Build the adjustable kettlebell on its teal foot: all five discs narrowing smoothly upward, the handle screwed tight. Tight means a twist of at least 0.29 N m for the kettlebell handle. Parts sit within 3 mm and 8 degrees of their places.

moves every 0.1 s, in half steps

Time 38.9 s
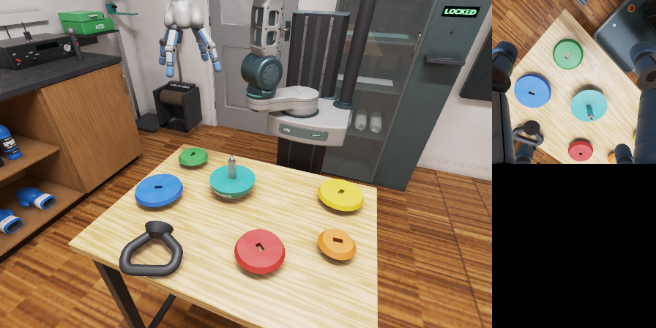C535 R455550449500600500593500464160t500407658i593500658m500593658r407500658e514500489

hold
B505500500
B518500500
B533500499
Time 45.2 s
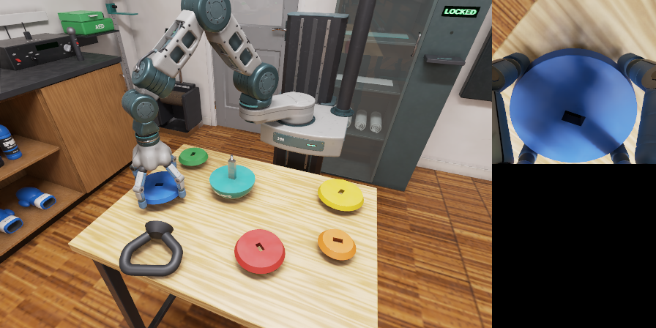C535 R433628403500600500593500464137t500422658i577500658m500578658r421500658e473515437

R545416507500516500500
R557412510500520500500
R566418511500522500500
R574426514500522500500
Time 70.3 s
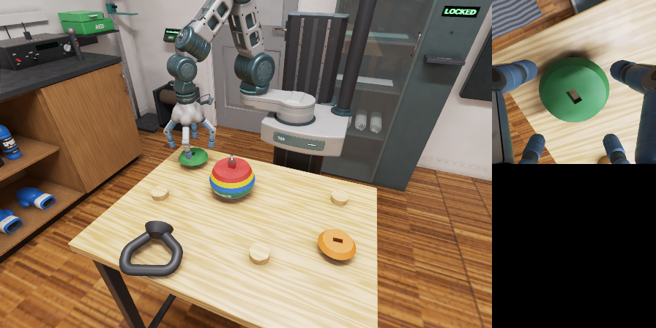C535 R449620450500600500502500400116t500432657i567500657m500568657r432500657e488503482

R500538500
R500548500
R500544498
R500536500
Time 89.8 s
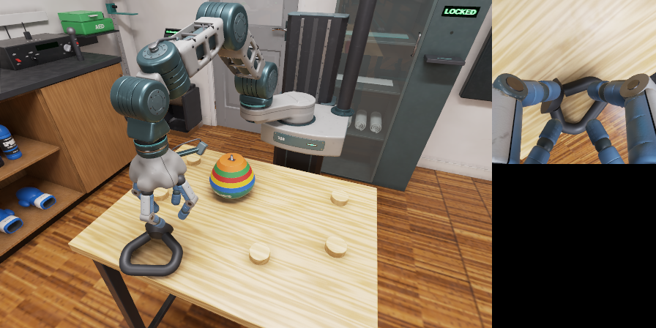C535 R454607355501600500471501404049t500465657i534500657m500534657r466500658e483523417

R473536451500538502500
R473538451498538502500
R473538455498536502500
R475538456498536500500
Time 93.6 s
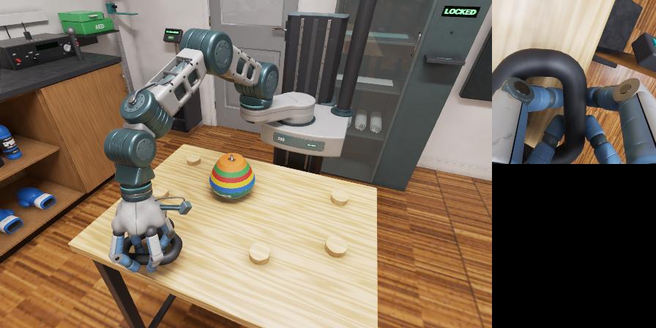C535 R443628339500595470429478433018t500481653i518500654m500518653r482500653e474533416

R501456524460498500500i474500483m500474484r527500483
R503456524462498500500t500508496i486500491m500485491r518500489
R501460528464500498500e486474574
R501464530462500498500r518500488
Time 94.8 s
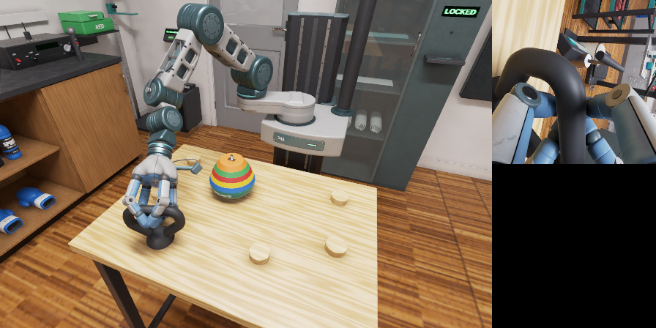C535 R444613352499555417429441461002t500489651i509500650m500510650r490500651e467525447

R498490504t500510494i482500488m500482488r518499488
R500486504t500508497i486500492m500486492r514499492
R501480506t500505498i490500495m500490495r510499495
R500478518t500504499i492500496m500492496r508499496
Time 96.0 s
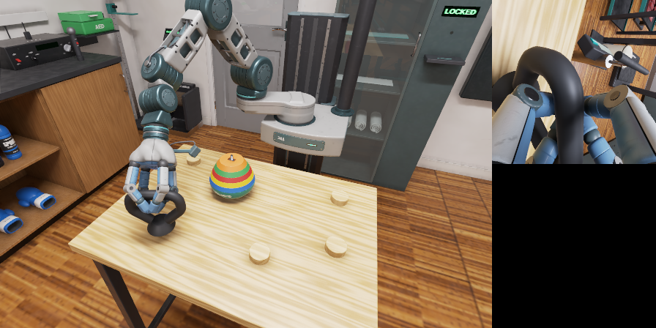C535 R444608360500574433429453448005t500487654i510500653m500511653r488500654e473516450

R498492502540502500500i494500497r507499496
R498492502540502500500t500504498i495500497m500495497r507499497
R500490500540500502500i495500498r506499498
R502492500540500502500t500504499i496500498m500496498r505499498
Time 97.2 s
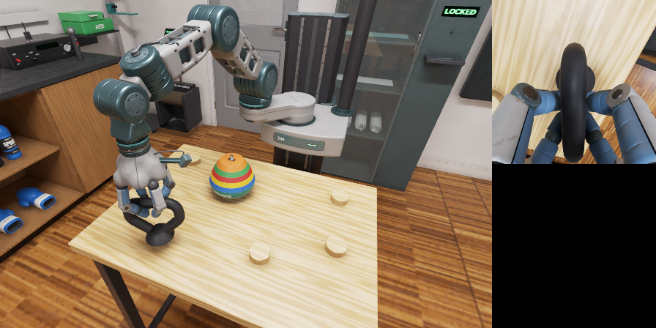C535 R444609361500600499429500429016t500482657i517500657m500518656r481500657e479523421

Rt500506497i493500496m500493496r508499496
R504494500502500500500t500505498i493500497m500493497r507499497
R502506500t500504498i495501498m500495498r504499498
R500520502t500503498i496501498m500496498
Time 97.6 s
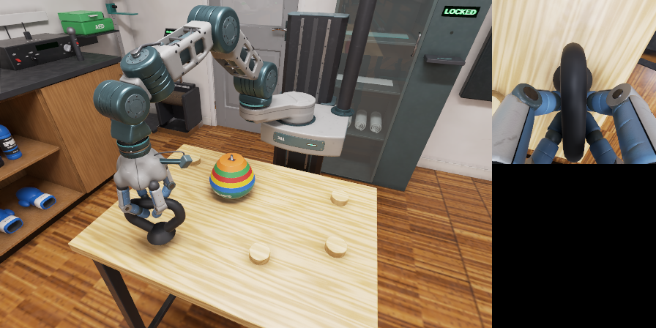C535 R444610361500600500429500429016t500483657i517500657m500518657r482500657e479524420

R500524502t500503499i496501498m500496498r503499499
R502524502t500502499i497501499m500497499r502500499
R502510502t500501500i499500500m500499500r501500500
Rt500499500i502500500m500502500r499500500
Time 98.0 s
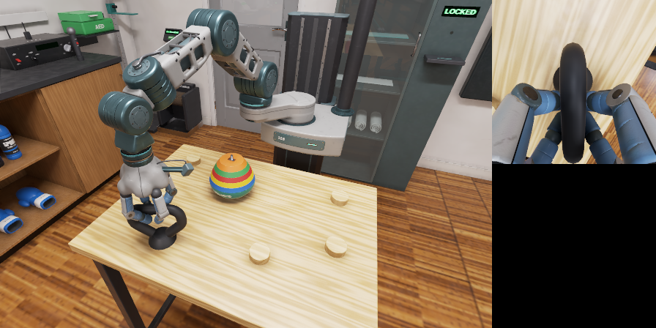C535 R444615361500600500429500430016t500482657i517500657m500517656r482500657e478525419

Rt500497500i504500500m500504500r497500500
Rt500495500i506500500m500506500r495500500
Rt500483499i517500500m500517500r482500499
R500502500500500500500t500479499i517500501m500517501r479500499
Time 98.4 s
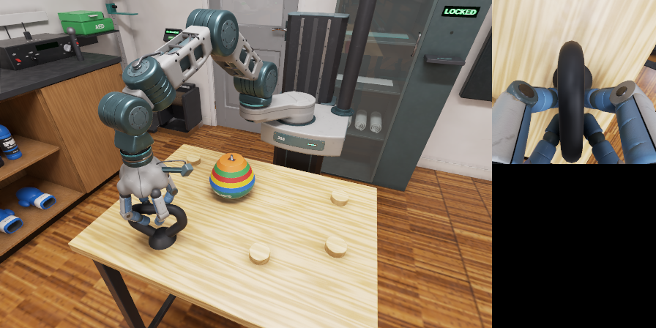C535 R444615361500600500429500430029t500475657i523500657m500524657r475500658e478525419

hold
R500500502t500495500r494500500
Rt500502501i503500500
Rr503500501
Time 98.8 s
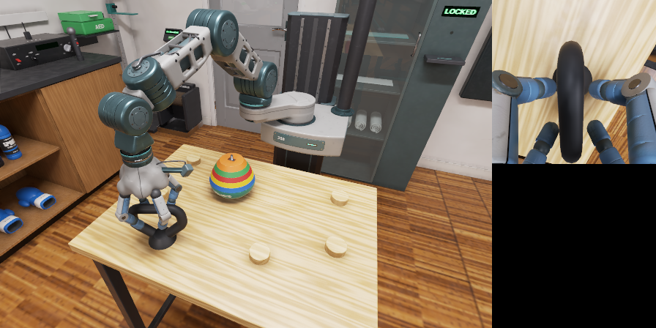C535 R444616361500600500429500430057t500461657i537500658m500537657r460500657e478525419

hold
hold
R502492500r501500500
R504484498e501500506
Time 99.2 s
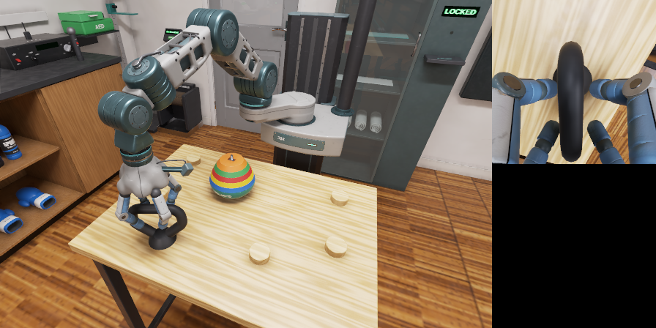C535 R444615361500600500429500430056t500462658i537500658m500537657r462500658e478525420

R506478497
R504480498
R502488498
R500496500500498500500
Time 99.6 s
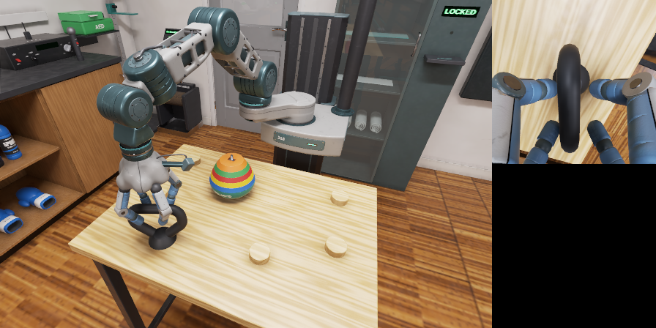C535 R445611360500600500429500429056t500462658i537500658m500537657r462500658e479525420

hold
hold
R500502504
R501502510t500507500i494500500m500494500r507500500
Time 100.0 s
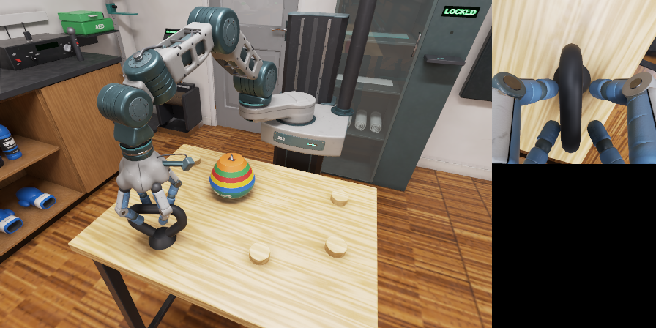C535 R445612361500600500430500429055t500462658i537500658m500537657r462500658e479524421

Rt500513500i488500500m500488500r513500500
Rt500513500i488500500m500488500
Rt500513500i487500500m500488500r513500500
Rt500504498i493500497m500493497r507500497
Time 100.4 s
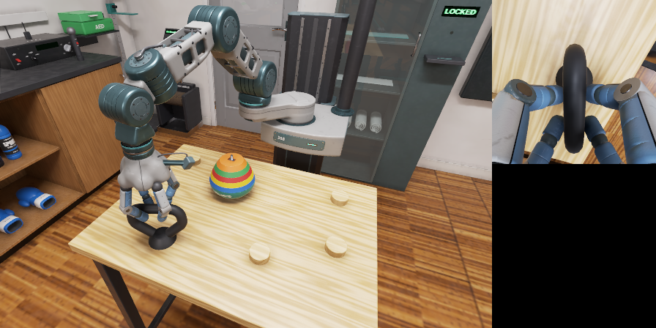C535 R445611362500600500430500429034t500474659i528500659m500528659r473500659e479524422

Rt500511493i482500490m500482490r518500490
R500500500t500518489i472500483m500472483r527500483
Ri473500485m500473485r526500485
Rt500516492m500475487
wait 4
R500490502
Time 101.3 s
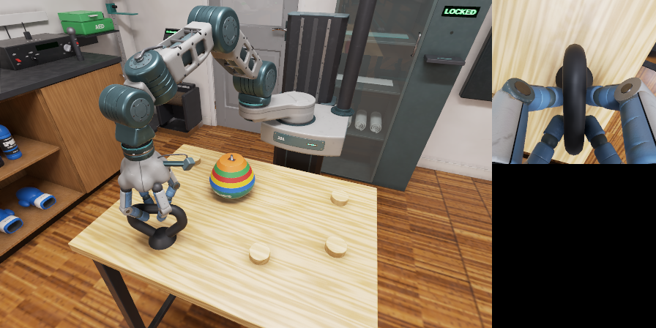C535 R445612362500600500430500429031t500476656i526500657m500526656r475500656e479524421

R500488502
Rt500517491i473500485m500473485r526500485
Rt500519490i470500483m500470483r530500483
Rt500522488i466500479m500467479r533500479
Rt500523488i465500478m500465478r535500478
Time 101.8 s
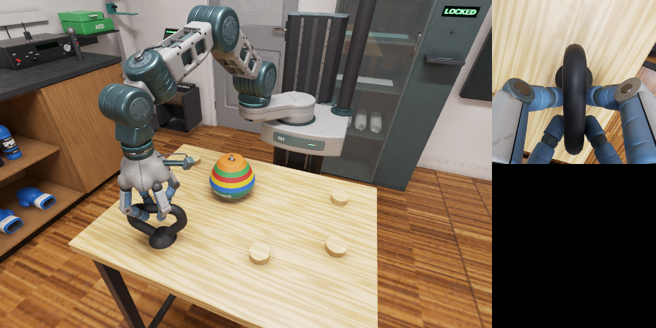C535 R444612362500600500430500429030t500476656i526500656m500525656r475500656e479524422

R502482502500496500500
R504468504500492500500
R509458511500484500500
R516450520500474500500
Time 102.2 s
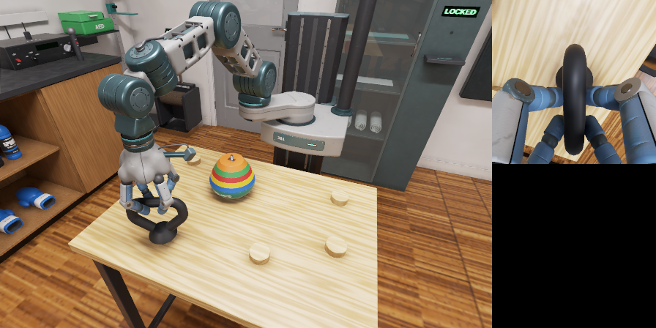C535 R446607363500600500436500423030t500476656i526500656m500525656r476500656e480522423

R523450528500468500500
R525452530500466500500
R527458531500464500500
R528460533500462500500
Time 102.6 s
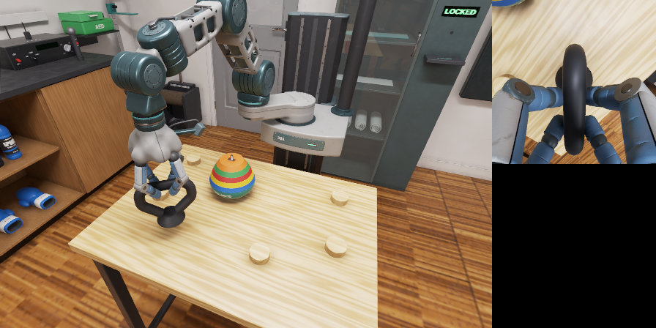C535 R451599370500600500459500409030t500476656i526500656m500525656r476500656e483515431

R530460535500462500500
R530460533500464500500
R530460533500464500500
R528462533502464500500
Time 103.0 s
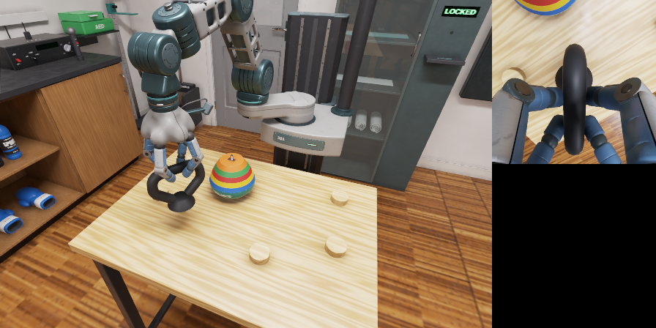C535 R457592377499600500485499401030t500476656i526500656m500525656r476500656e487510439

R528462535502464498500
R530462535500464498500
R530462535500464500500
R530462535500464500500
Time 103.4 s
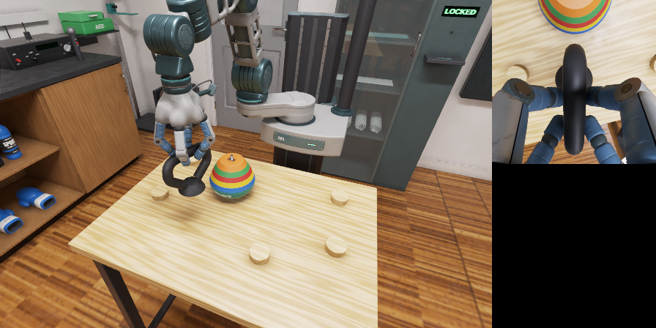C535 R463586384500600500513500401030t500476656i526500656m500525656r476500656e491505448

R530462533502464500500
R530462535502464500500
R530464535500462500500
R532466537500462500500
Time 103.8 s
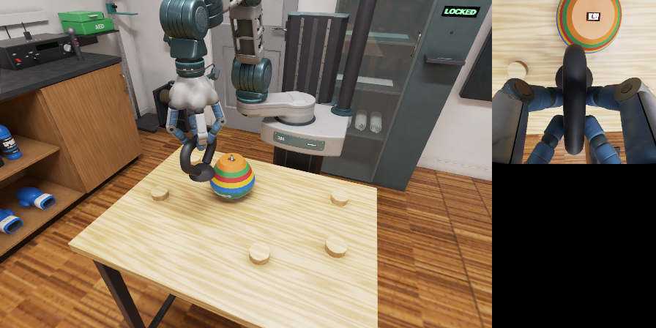C535 R470580391500600500540500408030t500476656i526500656m500525656r476500656e495502457

R530470537500464500500
R532472539500464500500
R534476539502464498500
R534478541502464498500
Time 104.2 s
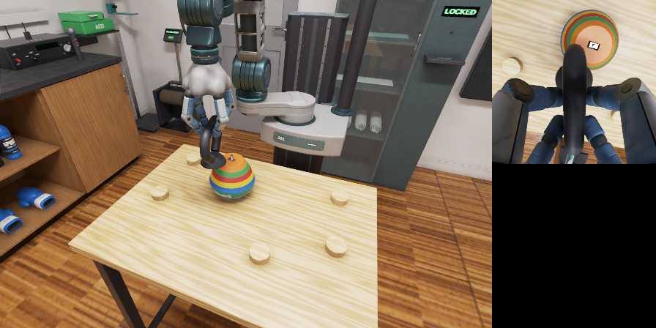C535 R477576400500600500563500422030t500476656i526500656m500525656r476500656e498500467

R534484541500464500500
R534488541500464500500
R534494539500464500500
R532498537500466500500
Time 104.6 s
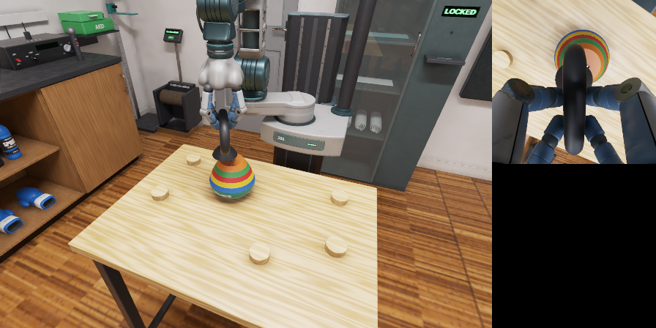C535 R484575408499600499582500442030t500476656i526500656m500525656r476500656e501499476

R525500531500472500500
R521500526502478500500
R514500515502486498500
hold
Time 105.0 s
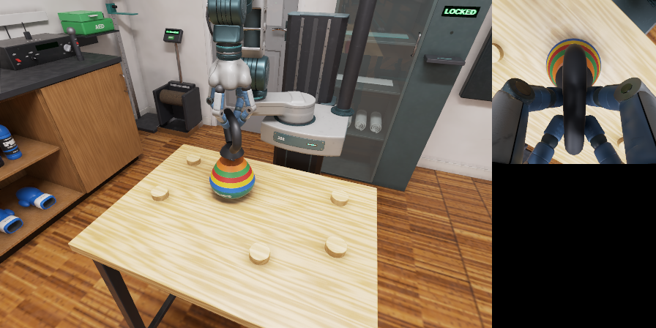C535 R488577412500600500589500455030t500476656i526500656m500525656r476500656e502499482

R500492502500498500500
hold
hold
hold
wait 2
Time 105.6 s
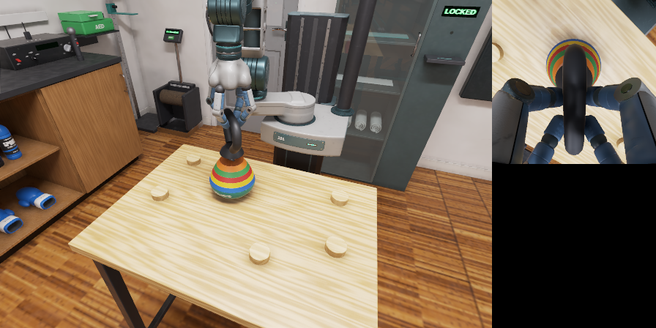C535 R488577412500600500589500455030t500476656i526500656m500525656r476500656e502499482

R502496500
hold
hold
hold
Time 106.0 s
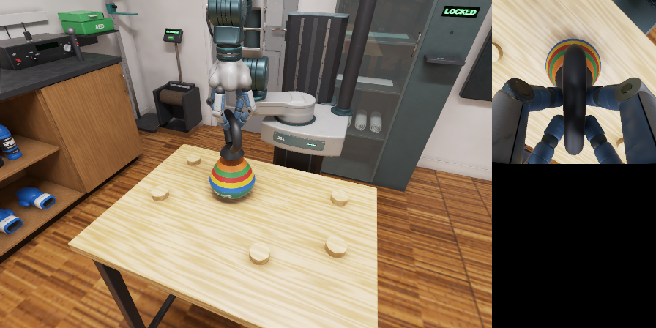C535 R488578412500600500589500455030t500476656i526500656m500525656r476500656e502499482

R500498500
R498506500
R498510500
R500510500t500521489
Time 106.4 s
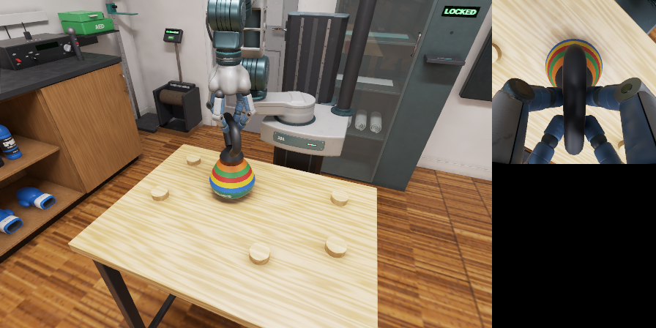C535 R487580412500600500589500455030t500476656i526500656m500525656r476500656e502499481

R502508500
R502506502
R500502502
hold
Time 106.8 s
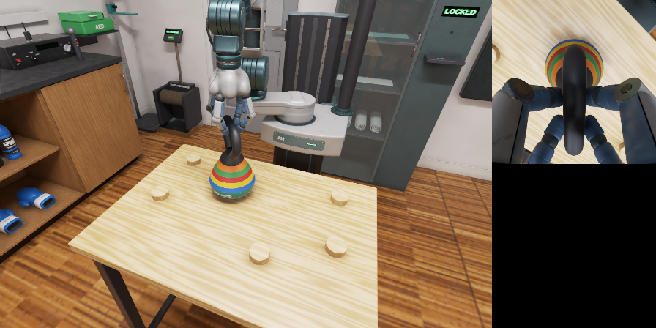C535 R487582412500600500589500455030t500476656i525500656m500525656r476500656e502499481

hold
R502498498500546500500
R502498498500592500500
R502498498500612500500
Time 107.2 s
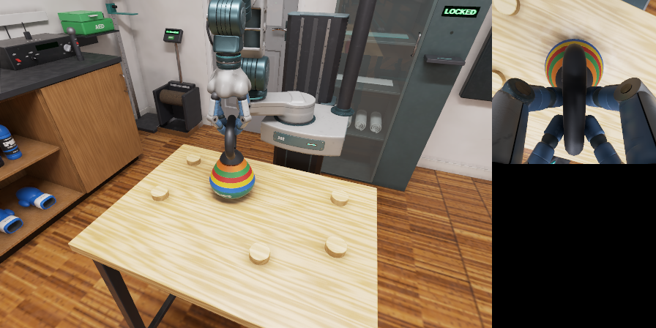C535 R487582412500600500563500422030t500476656i525500656m500525656r476500656e502499481

R502498498500612500500e496502496
R502498498500612500500
R502498498500612500500
R502498498500612498500
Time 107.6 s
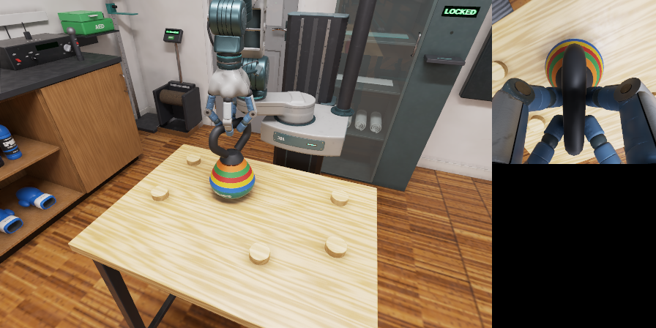C535 R487582412499600500485500401030t500476656i525500656m500525656r476500656e502499481

R502498498500612498500
R502498498500612498500
R502498498500612500500
R502498498500612500500
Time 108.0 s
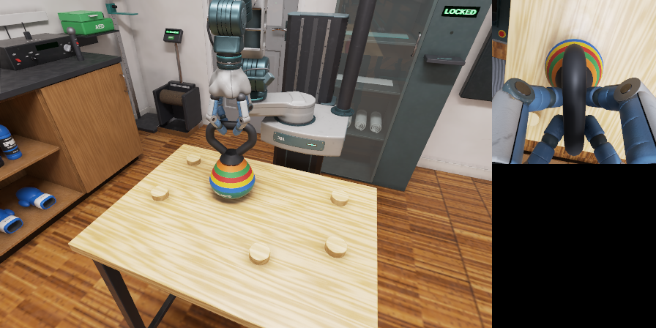C535 R488582412499600500417500445029t500476656i525500656m500525656r476500656e502499481

R500498498500612500500
R500498498500612500500e496500498
R500498498500612500500
R500498500498612500500
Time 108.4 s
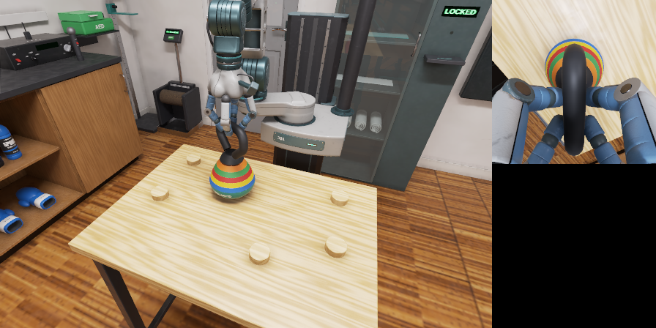C535 R488582412500600501403500524029t500476656i525500656m500525656r476500656e502499480

R502504500498604500500t500516492i473499485m501473485r527499485
R502504500500566500500t500506498i490500496m500490496r509500496
Rt500499500i501500500m500501500r498500500
Rt500496500i503500500m500503500r496500500
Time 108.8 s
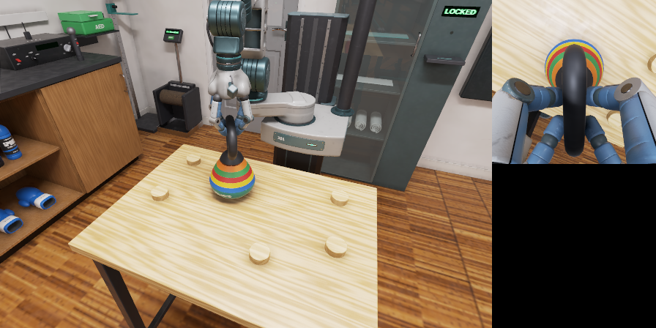C535 R488583412500600500420500560032t500475656i526500656m500526656r475500656e503500480

Rt500496500i504500500m500504500r496500500
R500502500500500500500t500497500
Rt500498500i502500500r498500500
hold
R500496502t500498501i502500501m500501501r498500501
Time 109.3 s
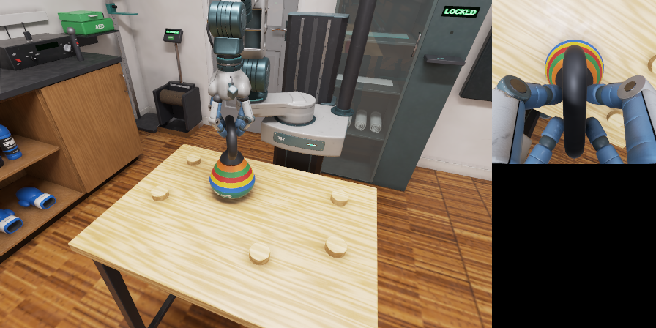C535 R488583412500600500420500560039t500471656i529500656m500529656r471500656e502500480

R500478502t500497501i502500501m500502501r497500501
R500458500i502500501m500503501r497500501
R500452500i502500500
R506460497t500505500i495500500m500495500r505500500
